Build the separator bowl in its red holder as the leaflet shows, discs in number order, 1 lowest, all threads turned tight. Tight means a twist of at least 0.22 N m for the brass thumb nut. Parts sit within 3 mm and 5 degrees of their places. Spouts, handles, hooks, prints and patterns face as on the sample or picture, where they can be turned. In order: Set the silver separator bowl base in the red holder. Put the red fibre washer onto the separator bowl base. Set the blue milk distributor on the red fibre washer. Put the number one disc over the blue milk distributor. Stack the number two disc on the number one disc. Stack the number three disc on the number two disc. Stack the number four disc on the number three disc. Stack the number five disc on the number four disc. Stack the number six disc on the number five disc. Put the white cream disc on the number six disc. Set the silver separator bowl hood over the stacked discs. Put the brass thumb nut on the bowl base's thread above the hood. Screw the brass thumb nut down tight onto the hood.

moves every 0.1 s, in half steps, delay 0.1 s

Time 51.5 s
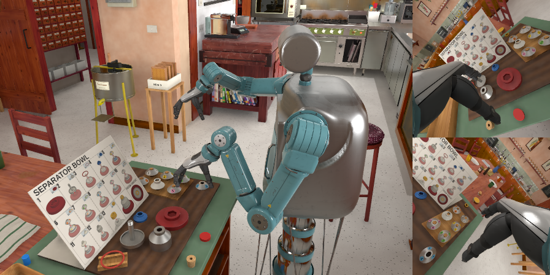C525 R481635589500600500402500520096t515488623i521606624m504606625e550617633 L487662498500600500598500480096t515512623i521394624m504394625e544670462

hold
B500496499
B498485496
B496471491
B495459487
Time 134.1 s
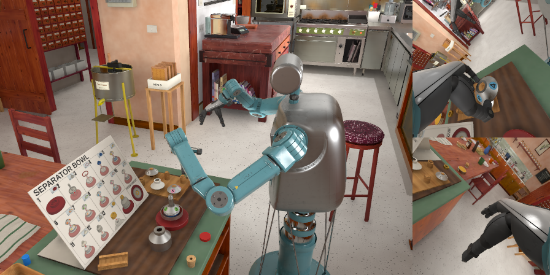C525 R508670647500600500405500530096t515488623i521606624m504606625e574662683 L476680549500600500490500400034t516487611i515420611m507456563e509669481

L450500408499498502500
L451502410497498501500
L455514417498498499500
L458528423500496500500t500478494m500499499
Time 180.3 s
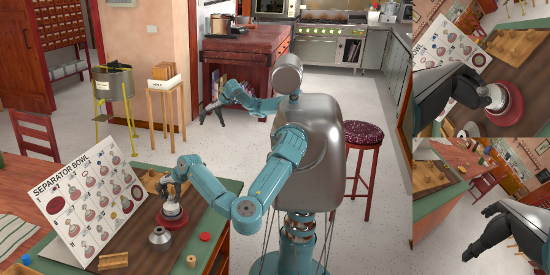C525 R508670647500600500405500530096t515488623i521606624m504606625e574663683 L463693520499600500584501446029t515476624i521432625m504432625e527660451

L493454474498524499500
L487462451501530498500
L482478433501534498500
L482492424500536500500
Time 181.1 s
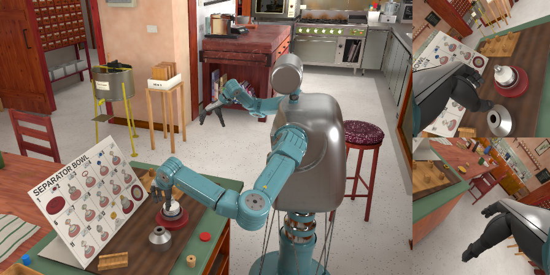C525 R508670647500600500405500530096t515488623i521606624m504606625e574663683 L457684497500600500554500416048t515485624i522422625m504421625e530651445

L490524457499524502500
L494530472497516501500
L496522487498508499500
L497508496
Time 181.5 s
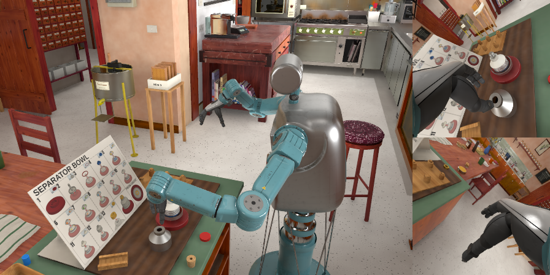C525 R508670647500600500405500530096t515488623i521606624m504606625e574663683 L455688487500600500539500408048t515485624i522422625m504421625e529653446

hold
hold
hold
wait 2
L501520498
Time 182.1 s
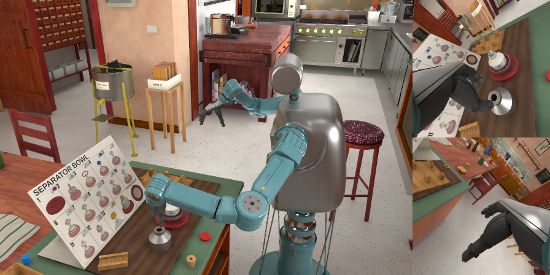C525 R508670647500600500405500530096t515488623i521606624m504606625e574663683 L455689487500600500538500407048t515485624i522422625m504421625e528653447

L499540497
L499548497
L500544500
L500536500
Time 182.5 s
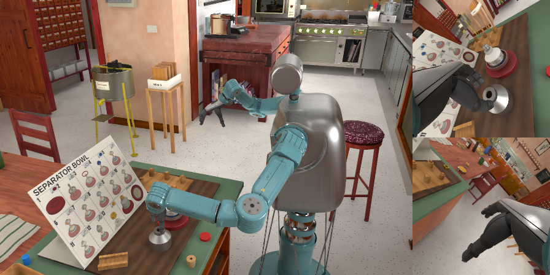C525 R508670647500600500405500530096t515488623i521606624m504606625e574663683 L455697486500600500538500407048t515485624i522422625m504421625e529655447

L500526500
L500514500
hold
hold
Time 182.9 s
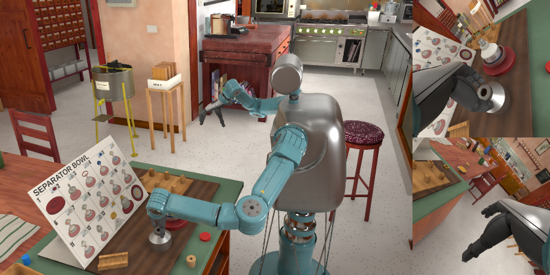C525 R508670647500600500405500530096t515488623i521606624m504606625e574663683 L455702486500600500538500407048t515485624i522422625m504421625e529657448

Lt500497500i500503500m501503500
Lt500495500i500505500m501505500
Li500505500m500505500
Lt500495500i500505500m500505500
Lt500496500i500505500m500505500
Lt500501500i500505500m500505500
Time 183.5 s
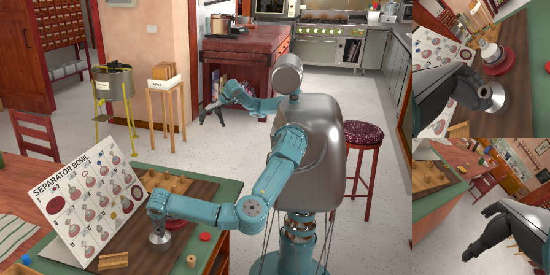C525 R508670647500600500405500530096t515488623i521606624m504606625e574663683 L455702486500600500538500407039t515481624i521427626m504426625e529657448

Li500506500m500505500
Li499500500m500502500
Lt501491499i499504499m500501499
Lt502482497i499508498m500502499
Lt502480496i500510497m500504498
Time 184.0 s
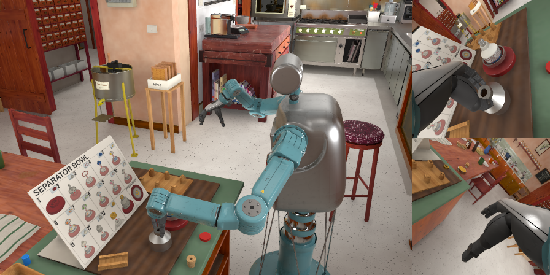C525 R508670647500600500405500530096t515488623i521606624m504606625e574663683 L455702487500600500538500407035t515481624i521431626m504431625e529657448

Li500510497
Lt501482496i500512497m500506498
hold
Lt501482496
L500496500t501481495i499513497m501506498
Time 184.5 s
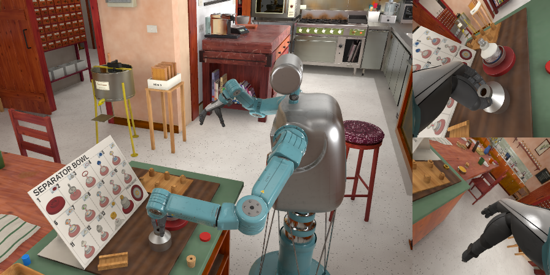C525 R508670647500600500405500530096t515488623i521606624m504606625e574663683 L455702486500600500538500407032t515478624i522431625m504431625e530657448

L500476500500502500500
L500450500499506502500t501480495m501507498
L500422500499508502500m500507498
L500404500500508500500
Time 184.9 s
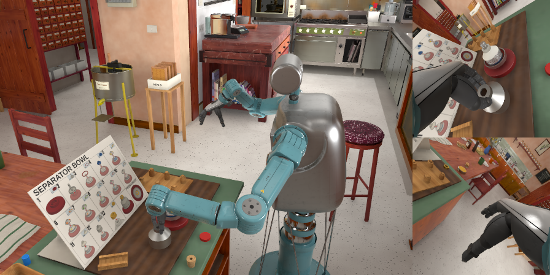C525 R508670647500600500405500530096t515488623i521606624m504606625e574663683 L455697486500600500536500407032t515478624i522431626m504431625e529656447

L500394504500510500500
L502394510500512500500
L505396521500512500500
L507400530501514498500
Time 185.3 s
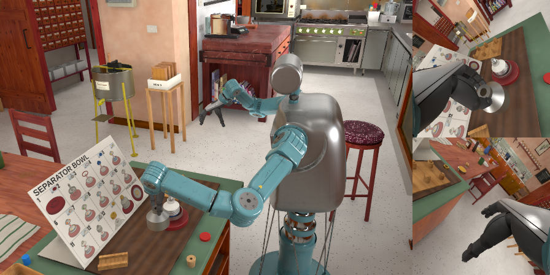C525 R508670647500600500405500530096t515488623i521606624m504606625e574662683 L455676487499600500529500404031t514478624i522431626m504431625e524650449

L512414551501514498500
L519432570500512500500
L524460586500512500500e472494529
L524488595500512500500e479508528
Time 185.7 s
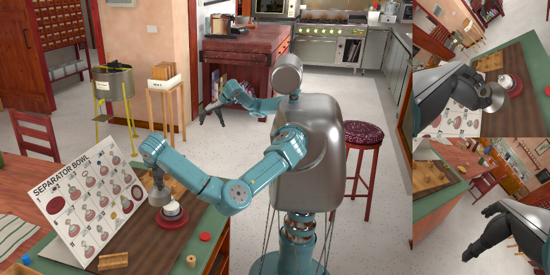C525 R508670647500600500405500530096t515488623i521606624m504606625e574663683 L457658498500600500519500402031t514478624i522431626m504431625e516647456

L522524589500512500500e488524523
L520554577503512499500e496534516
L515578550503512499500
L507586526500512500500
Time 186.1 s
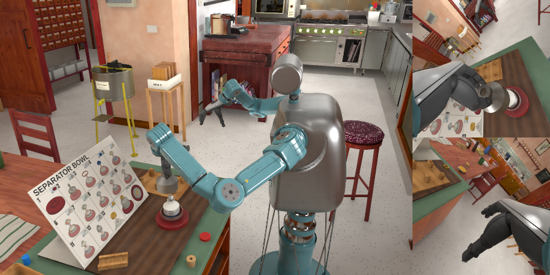C525 R508670647500600500405500530096t515488623i521606624m504606625e574663683 L462664518500600500509500400031t514478624i522431626m504431625e513653461

L504572511500508500500
L502552505502506501500
L500526500
hold
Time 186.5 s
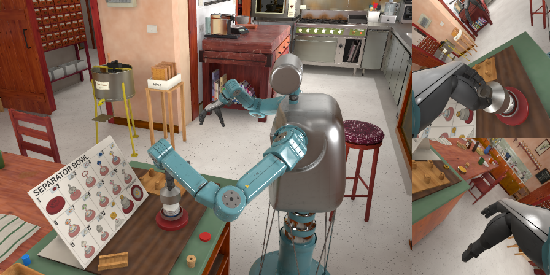C525 R508670647500600500405500530096t515488623i521606624m504606625e573663683 L463677520500600500504500400031t514478624i522431626m504431625e515657461

L500498500
hold
hold
hold
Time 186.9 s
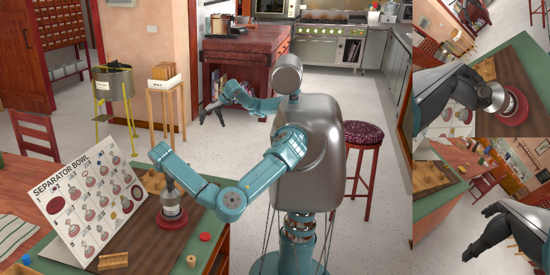C525 R508670647500600500405500530096t515488623i521606624m504606625e574663683 L463678520500600500503500400031t514478624i522431626m504431625e515657461

hold
L501508498
L501520498501500498500
L501528498
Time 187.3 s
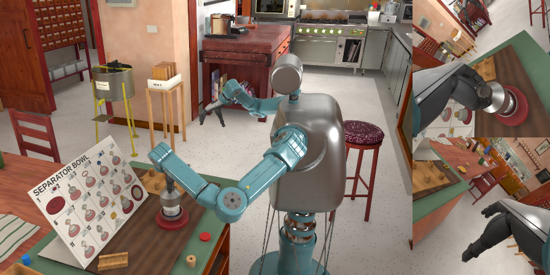C525 R508670647500600500405500530096t515488623i521606624m504606625e574663683 L463680520500600500503500400031t514478624i522431626m504431625e515658460

L500528500
L500524500
L502518501
L503520499
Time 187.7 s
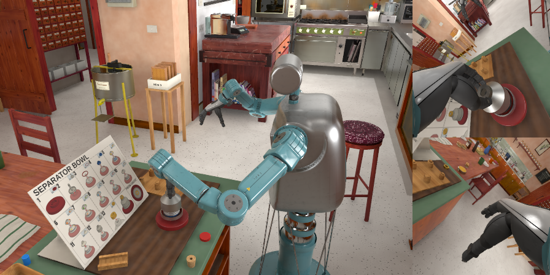C525 R508670647500600500405500530096t515488623i521606624m504606625e574663683 L463686520500600501503501400031t514478624i522431626m504431625e517660460

L500522500
L500522500
L500518500
L500508500
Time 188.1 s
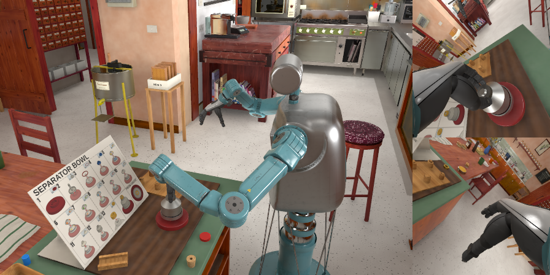C525 R508670647500600500405500530096t515488623i521606624m504606625e574663683 L463691520500600501503501400031t514478624i522431626m504431625e518662460

hold
hold
L500500500t502485497i499511498m501505499
Lt501495499i500504499m500502499
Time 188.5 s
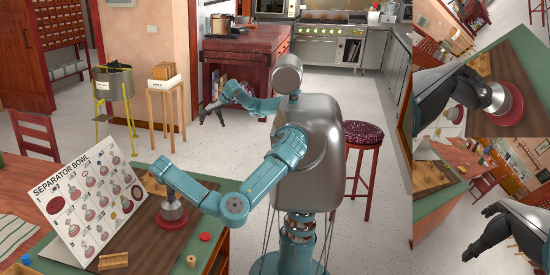C525 R508670647500600500405500530096t515488623i521606624m504606625e574663683 L463691520500600501503501400031t514478624i522431626m504431625e518662460

L500500500500498500500t500501500i500499500m500499500
L500498500t500501500i500499500
L500494500t500501500i500498500m500498500
L500492500498498499500t500502500i500498500m500497500
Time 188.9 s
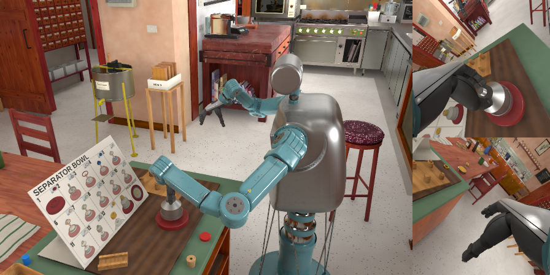C525 R508670647500600500405500530096t515488623i521606624m504606625e574663683 L463691520500600501504501400035t515480624i522429626m504429625e518662460

L502482501498490499500t500505500i500493500m500494500
L499472497500482500500t500507500i499492500m500493500
L492462480500472500500t500504500
L484460465500466500500
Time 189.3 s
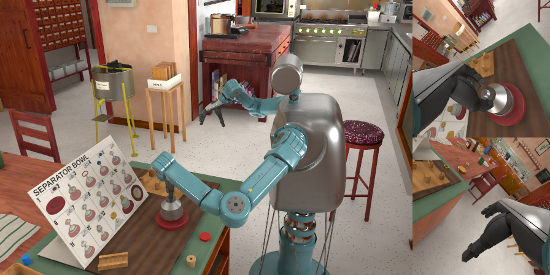C525 R508670647500600500405500530096t515488623i521606624m504606625e574663683 L463687519501600500514500401047t515485624i522422626m504423625e519661459

L481470462500464500500
L484484465500462500500i500500499
L482490464499462502500
L480492459499462502500
